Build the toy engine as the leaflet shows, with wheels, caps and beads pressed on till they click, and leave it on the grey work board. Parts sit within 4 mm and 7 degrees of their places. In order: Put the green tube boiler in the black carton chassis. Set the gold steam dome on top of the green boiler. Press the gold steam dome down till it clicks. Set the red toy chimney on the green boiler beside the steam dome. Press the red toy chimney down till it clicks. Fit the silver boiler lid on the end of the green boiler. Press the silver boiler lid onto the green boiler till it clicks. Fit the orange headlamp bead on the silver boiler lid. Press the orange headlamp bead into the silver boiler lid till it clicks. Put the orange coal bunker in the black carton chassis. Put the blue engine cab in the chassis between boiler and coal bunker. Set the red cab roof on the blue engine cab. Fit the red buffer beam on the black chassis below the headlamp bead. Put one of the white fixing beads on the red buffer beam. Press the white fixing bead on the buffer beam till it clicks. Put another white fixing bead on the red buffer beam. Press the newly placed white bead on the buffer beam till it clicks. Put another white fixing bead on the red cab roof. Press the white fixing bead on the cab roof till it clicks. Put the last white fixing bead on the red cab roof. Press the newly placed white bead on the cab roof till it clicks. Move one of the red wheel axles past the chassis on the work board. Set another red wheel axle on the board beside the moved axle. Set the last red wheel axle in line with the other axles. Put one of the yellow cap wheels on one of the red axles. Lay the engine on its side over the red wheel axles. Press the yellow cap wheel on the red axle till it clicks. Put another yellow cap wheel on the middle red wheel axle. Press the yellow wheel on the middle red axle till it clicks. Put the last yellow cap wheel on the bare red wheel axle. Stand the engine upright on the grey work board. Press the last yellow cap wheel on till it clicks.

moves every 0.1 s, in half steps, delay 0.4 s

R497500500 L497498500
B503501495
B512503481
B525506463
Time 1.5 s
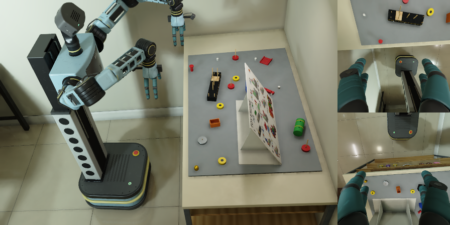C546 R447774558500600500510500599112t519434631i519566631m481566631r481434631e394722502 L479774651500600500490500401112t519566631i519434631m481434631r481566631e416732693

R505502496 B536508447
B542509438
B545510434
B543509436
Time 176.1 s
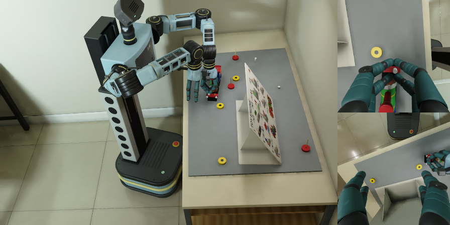C546 R496781555500600500536500593112t519434631i519566631m481566631r481434631e429729516 L512827603495597477401499515000t519508630i519492630m481490630r481509629e511777691

L611498578499440502500i500499500
L611510576500444500500m500501500r500499500
L611522576501446498500t500499500
L612532574502448497500
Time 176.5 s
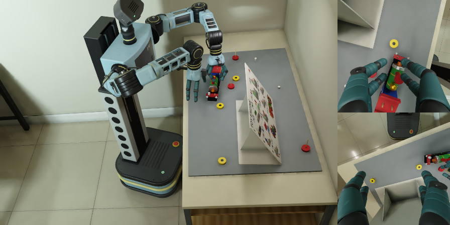C546 R495781555500600500537500593112t519434631i519566631m481566631r481434631e429729516 L525816612501596472402495481028t519522631i519478631m481477631r481523631e508772701

L612542574502450497500i500501500
L613550572501452496500m500501500r500499500
L607562568500456493500
L597570560500458490500r500499500
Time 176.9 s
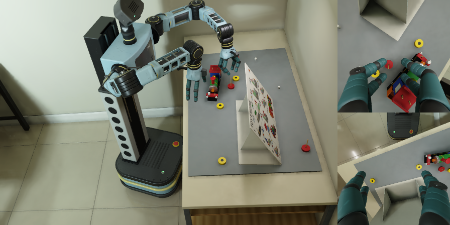C546 R495781555500600500537500593112t519434631i519566631m481566631r481434631e429729516 L544818625509596473413494451029t519522631i519477631m481477631r481523631e504772707

L574574548501466488500
L552570534500474487500
L530556520498484489500
L516540509499490492500
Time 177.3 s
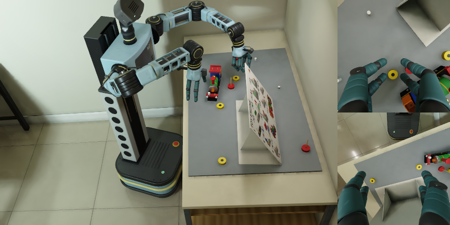C546 R496781555500600500537500593112t519434631i519566631m481566631r481434631e429729516 L563826637517596477429496429027t519522631i519478631m481478631r481522631e504774708

L505522504499496494500
hold
hold
hold
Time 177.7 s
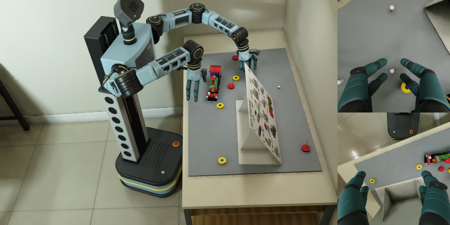C546 R496781555500600500537500593112t519434631i519566631m481566631r481434631e429729516 L572837643526595480440499420027t519522631i519478631m481478631r481522631e504778708

hold
hold
hold
hold
L498508499
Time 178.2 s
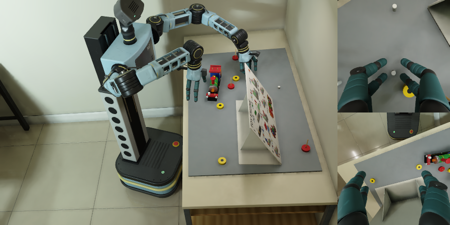C546 R496781555500600500537500593112t519434631i519566631m481566631r481434631e429729516 L572839643527594480441500419027t519522631i519478631m481478631r481522631e503779708

L500520500
L500534500501500498500
L499542502t500494500i500505500m500506500r500495500
L497538500
L497528500t500494500i500505500m500506500r500495500
Lt500494500i500505500m500506500r500495500
Lt500494500i500505500m500506500r500495500
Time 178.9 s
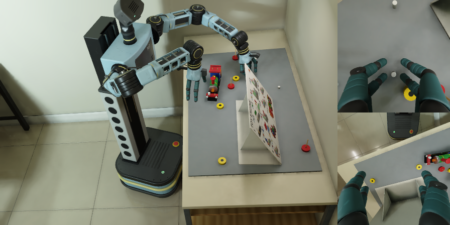C546 R495781555500600500537500593112t519434631i519566631m481566631r481434631e429729516 L573843643528594480441500419027t519522631i519478631m481478631r481522631e503779708

Lt500494500i500505500m500506500r500495500
Lt500494500i500505500m500506500r500495500
Lt500494500i500505500m500501500r500499500
Lt500495500i500505500m500501499
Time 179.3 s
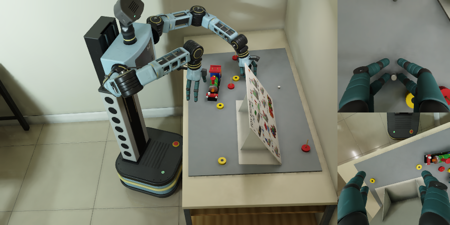C546 R496781555500600500537500593112t519434631i519566631m481566631r481434631e429729516 L573847643528594480441500419013t519514631i519484631m481485631r481516631e503781707

Li500505500
Li500505500
Lt500497498i500504498m500506498r500495498
Lt500496498i500505498m500507498r500494498
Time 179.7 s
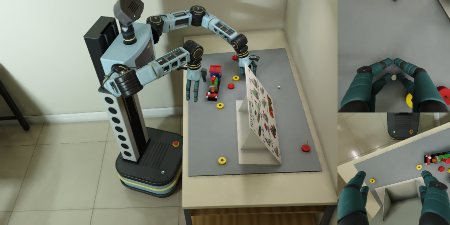C546 R495781555500600500537500593112t519434631i519566631m481566631r481434631e429729516 L573847643528594480441501419001t519507632i519490631m481487632r481514632e503781707

Li500504497m500507498
Lr500494498
L497496500
L497490500
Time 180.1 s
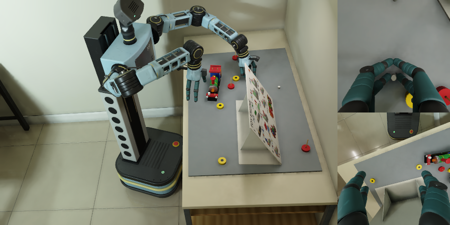C546 R495781555500600500537500593112t519434631i519566631m481566631r481434631e429729516 L573847643528594480441500419000t519505631i519492632m481488631r481513631e503781707

L497472498
L494448495500502500500
L484424488500508500500e498472509
L470406477500516500500e498466509
L450402463500522500500e498466509
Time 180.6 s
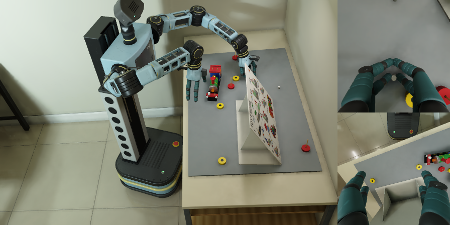C546 R496781555500600500537500593112t519434631i519566631m481566631r481434631e429729516 L573847643528594480441500419000t519505631i519492631m481488631r481513631e503781707

L431408446500526500500e500468507
L413420432500530500500i500504498e502476501
L399436422500532500500
L388450413500534503500
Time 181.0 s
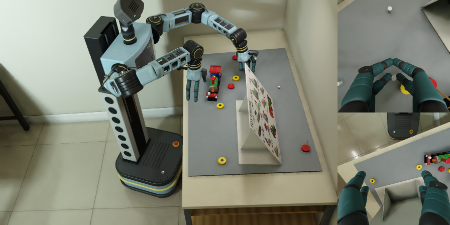C546 R496781555500600500537500593112t519434631i519566631m481566631r481434631e429729516 L570835641527594479437500422000t519504631i519492631m481488631r481513631e503778709

L381464408500536503500
L379478404499536502500
L379492404500538500500
L384510408500536500500t500498499
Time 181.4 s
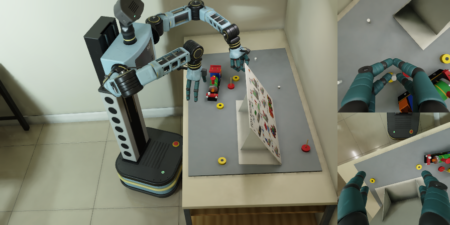C546 R496781555500600500537500593112t519434631i519566631m481566631r481434631e429729516 L556822630524594475425501433000t519504631i519492631m481488631r481513631e503773709

L391530416499536502500i500504499
L404550428499534502500
L425566444499530502500
L449566462499522502500
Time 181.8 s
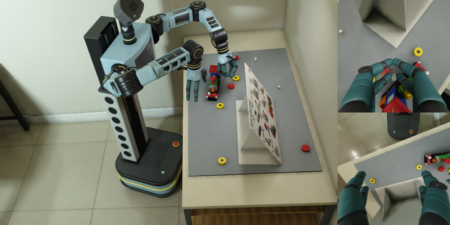C546 R495781555500600500537500593112t519434631i519566631m481566631r481434631e429729516 L537819614518594471414501450000t519504631i519492631m481488631r481513631e506772705

L470554480499514502500
L484534491i500503498
L492516497500504500500
hold
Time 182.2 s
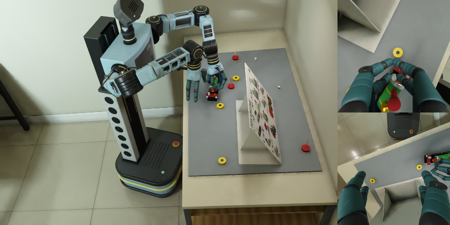C546 R495781555500600500537500593112t519434631i519566631m481566631r481434631e429729516 L523827603512594468406501466000t519505631i519492631m481488631r481513631e509776697

hold
hold
hold
hold
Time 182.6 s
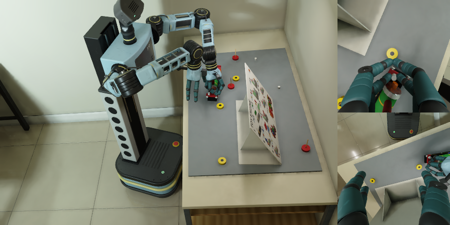C546 R495781555500600500537500593112t519434631i519566631m481566631r481434631e429729516 L520833601510594467404500471000t519504631i519491631m481488631r481513631e509779695

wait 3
L499498502
hold
L499500502e501494498
L499502502
L499508502
L499512502
L499516502
L499516502
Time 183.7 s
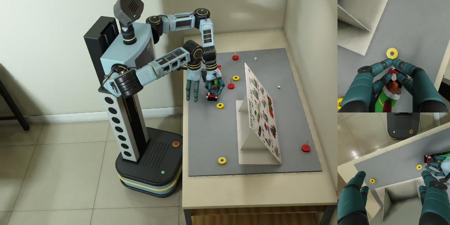C546 R495781555500600500537500593112t519434631i519566631m481566631r481434631e429729516 L520833601510594467404500471000t519504631i519491630m481488631r481513631e509779695

hold
hold
hold
hold
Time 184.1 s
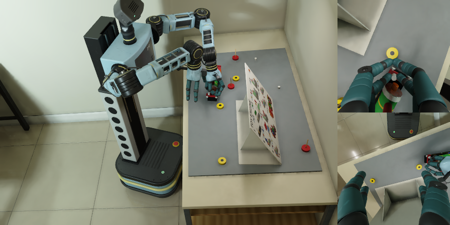C546 R495781555500600500537500593112t519434631i519566631m481566631r481434631e429729516 L520835601510594468404500471000t519504631i519491630m481488631r481513631e509779695

hold
Lt500499499i500502499m500505498r500495498
Lt500505500i500498500m500501499r500498499
Lt500512501i500493501m500496500r500502500
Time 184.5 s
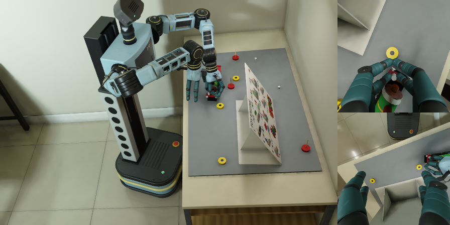C546 R495781555500600500537500593112t519434631i519566631m481566631r481434631e429729516 L520836601510594467404500471000t519504631i519491630m481488631r481513631e509779695

Lt500513501i500491501m500495500r500504500
Lt500509500m500495500r500504500
Li500496500m500497500
Lr500501500
hold
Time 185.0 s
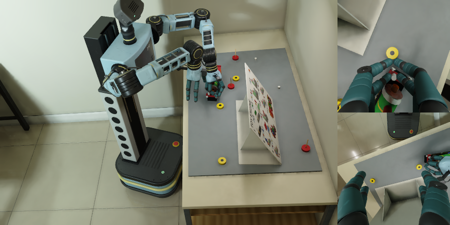C546 R495781555500600500537500593112t519434631i519566631m481566631r481434631e429729516 L520836601510594467404500471003t519509631i519490630m481487631r481514631e509779695

hold
Lt500499500
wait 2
L497492500
L497486500t500495500i500505500m500506500r500495500
L497480500
L497482500t500495500i500505500r500495500
L499486502t500495500i500505500m500506500r500495500
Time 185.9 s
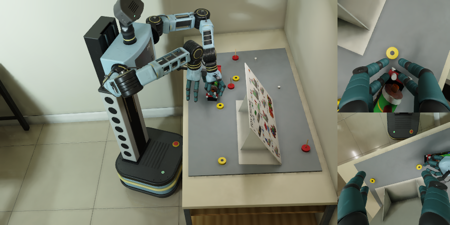C546 R495781555500600500537500593112t519434631i519566631m481566631r481434631e429729516 L520836601510594467404500471018t519517631i519483631m481483631r481517631e509779695

Lt500495500i500505500m500506500r500495500
Lt500495500i500505500m500506500r500495500
L497498500501500498500t500495500i500505500m500505500r500495500
Li500505500r500495500
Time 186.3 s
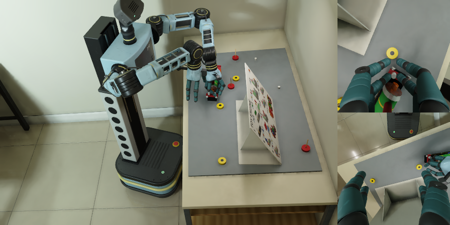C546 R495781555500600500537500593112t519434631i519566631m481566631r481434631e429729516 L520834601510594467404500471009t519512631i519487631m481488631r481513631e509779695

L497500500t500496498i500507497m500508497r500493497
L500502500t500485492i500523487m500524486r500477487
L500506500t500489494i500517491m500518490r500483491
L498512499t500496499i500506498m500507497r500494498
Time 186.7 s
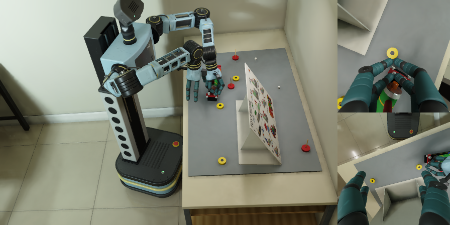C546 R495781555500600500537500593112t519434631i519566631m481566631r481434631e429729516 L520833601510594468404500471000t519507631i519492631m481493631r481508631e509778695

L497516500t500498499i500504498m500505498r500496498
L498520499
L498526499m500505498r500496498
L500526500m500505497r500497499
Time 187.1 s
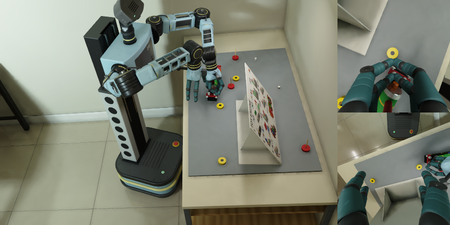C546 R495781555500600500537500593112t519434631i519566631m481566631r481434631e429729516 L520833601511594468404501471000t519505630i519494631m481495631r481506631e509778695

L502528501t500498499i500504498
hold
hold
Lm500506498r500499501
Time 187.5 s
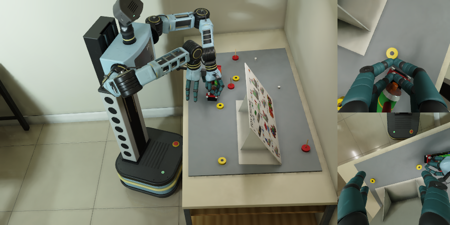C546 R495781555500600500537500593112t519434631i519566631m481566631r481434631e430729516 L520834601511594468404501471000t519505631i519493631m481493632r481505629e509779694

hold
hold
L503518502
L502508501m500505498r500500501
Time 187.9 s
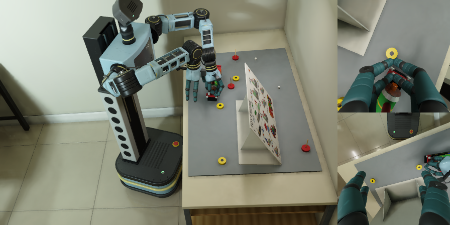C546 R495781555500600500537500593112t519434631i519566631m481566631r481434631e430729516 L520834600511594468404501471000t519506631i519493631m481492631r481504628e509779694

L499488504496496499500
L495468506493492500500t500498499
L499446514486484495500t500503499i500499499m500499499r500504501
L506434522479476492500t500512500i500490500m500489500r500512501
L536444532474468488500t500517501i500484501m500483501r500517502
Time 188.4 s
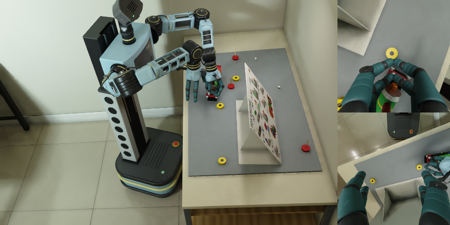C546 R495781555500600500537500593112t519434631i519566631m481566631r481434631e430729516 L520834600511594469404501471000t519506631i519493631m481493631r481505628e509779694

L571464536472464487500t500514501i500485501m500484501r500515501
L604484535474464488500i500491500m500490500
L623496532477468488500t500502500m500496500r500503500
L631504528480472487500
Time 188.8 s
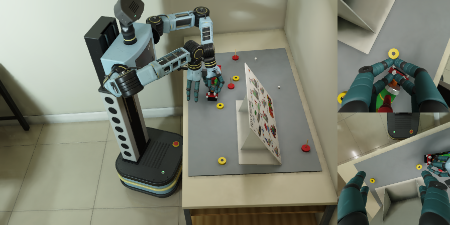C546 R496781555500600500536500593112t519434631i519566631m481566631r481434631e429729516 L521828602515592464407501464002t519509630i519491630m481491630r481509630e508777698

L635510526482474487500m500501500e496506505
L638512523484476488500r500499500
L639514522487478488500i500501500
L638516519487480488500t500499500
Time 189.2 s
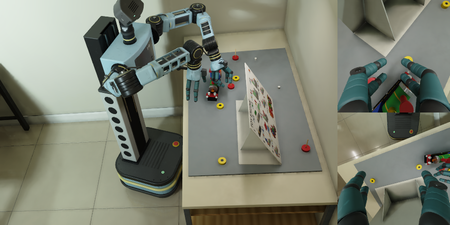C546 R495781555500600500537500593112t519434631i519566631m481566631r481434631e429729516 L535823607529585455416500446029t519523631i519478631m481477631r481523631e504777707

L638518516490480487500m500501500r500499500
L638522513490480487500
L638524513490480487500
L639530512490480487500
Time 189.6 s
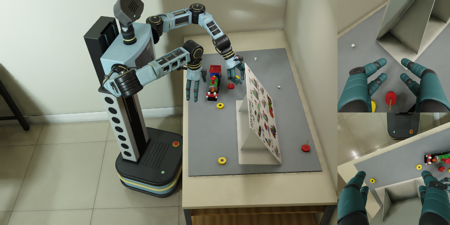C546 R495781555500600500537500593112t519434631i519566631m481566631r481434631e429729516 L558825611540578452424500435029t519523631i519477631m481477631r481523631e504778707

L637534510490482487500
L627538508491482488500
L611540506491484488500
L580536503494486491500
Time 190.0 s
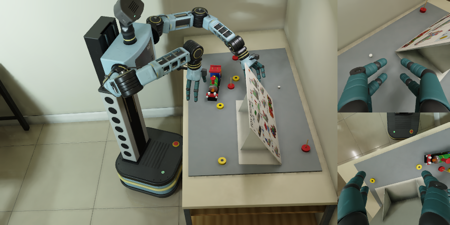C546 R495781555500600500537500593112t519434631i519566631m481566631r481434631e429729516 L581828614550573453431500427027t519522631i519478631m481478631r481522631e507781701

L550526503496490492500
L523516500499494494500
L507508500
hold
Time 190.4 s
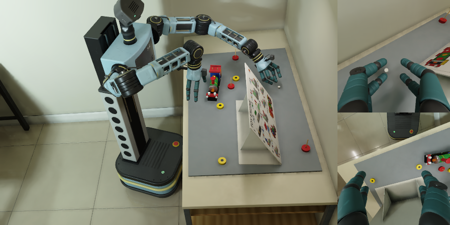C546 R496781555500600500537500593112t519434631i519566631m481566631r481434631e429729516 L602834616558567454438499421027t519522631i519478631m481478631r481522631e510785687

hold
hold
hold
hold
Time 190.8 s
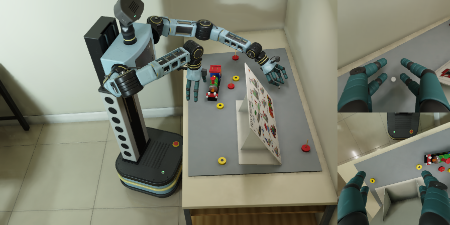C546 R495781555500600500536500593112t519434631i519566631m481566631r481434631e429729516 L609837616562565455442499419027t519522631i519478631m481478631r481522631e511788680

hold
hold
L496496499
hold
hold
L494498501
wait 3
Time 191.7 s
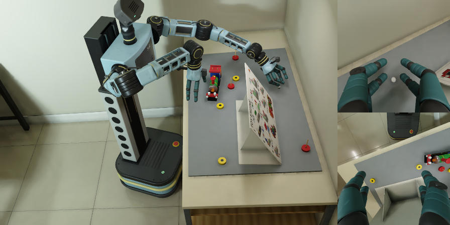C546 R495781555500600500537500593112t519434631i519566631m481566631r481434631e429729516 L609838616562564455442500419027t519522631i519478631m481478631r481522631e511788680

L497508500
L496518502
L496534502
L496540502t500495500i500505500m500505500r500496500
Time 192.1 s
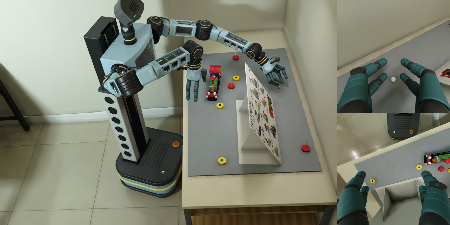C546 R495781555500600500537500593112t519434631i519566631m481566631r481434631e429729516 L609838616562564455442500419027t519522631i519478631m481478631r481522631e511788680

L497538500
L496528499t500495500m500505500r500496500
Lt500495500i500505500m500505500r500496500
Lt500495500i500504500m500505500r500496500
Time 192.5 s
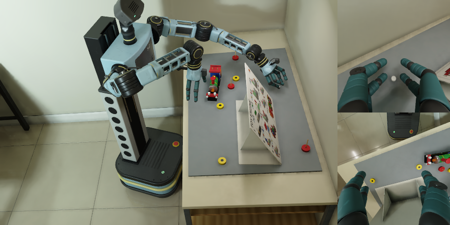C546 R495781555500600500537500593112t519434631i519566631m481566631r481434631e429729516 L609841616562565455442500419027t519522631i519478631m481478631r481522631e510789679

Lt500495500i500504500m500505500r500496500
Lt500495500i500504500m500505500r500496500
Lt500495500i500504500m500505500r500496500
Lt500495500i500504500m500501500r500501500
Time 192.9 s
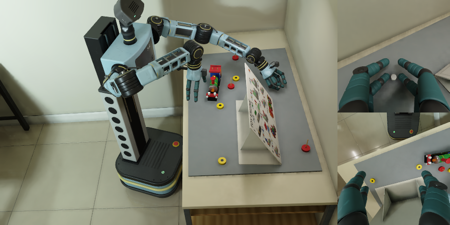C546 R495781555500600500537500593112t519434631i519566631m481566631r481434631e429729516 L609846616562564455442500419015t519515631i519484631m481484631r481517631e510791677

Lt500495500i500504500r500501500
Lt500496500i500504500m500500499
Li500504501
Li500505500
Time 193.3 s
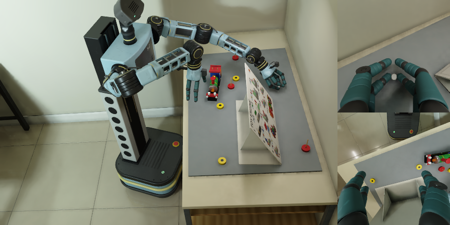C546 R495781555500600500537500593112t519434631i519566631m481566631r481434631e429729516 L609846616562564455442500419004t519509631i519488631m481488632r481514631e510791677

Lt500497499i500503499m500504499r500496499
Lt500496498i500504497m500506498r500494498
Li500504497
Lt500495498i500505497m500506498r500494498
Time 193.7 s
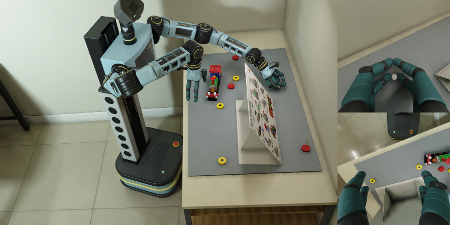C546 R495781555500600500537500593112t519434631i519566631m481566631r481434631e429729516 L609846616562564455442500419000t519506632i519491632m481487631r481516631e510791677

Li500505498
hold
hold
L497490500
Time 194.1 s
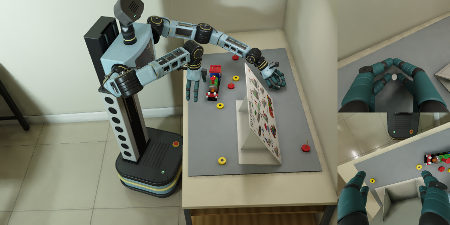C546 R495781555500600500537500593112t519434631i519566631m481566631r481434631e429729516 L609846616562565455442500419000t519504631i519492631m481489631r481514631e510791677

L496482502
L490462503498504499500t500497499i500505498
L481444506498508499500
L459428512500516500500
L437420518500524500500t500497498i500504498
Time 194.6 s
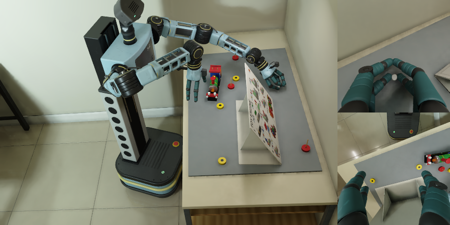C546 R495781555500600500537500593112t519434631i519566631m481566631r481434631e429729516 L609846616562565455442500419000t519504631i519492631m481489631r481514631e510791677

L412424524500530500500
L394428531500534500500t500498498
L380436533500536500500e462470611
L375444534500536500500t500498499e452470607
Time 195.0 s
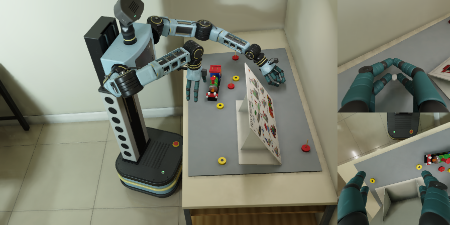C546 R496781555500600500537500593112t519434631i519566631m481566631r481434631e429729516 L607838616561564453439500421000t519504631i519492631m481489631r481514631e510788683

L370450533499536502500e451468596
L369456534500534503500
L366458535500534503500
L366460535500534503500
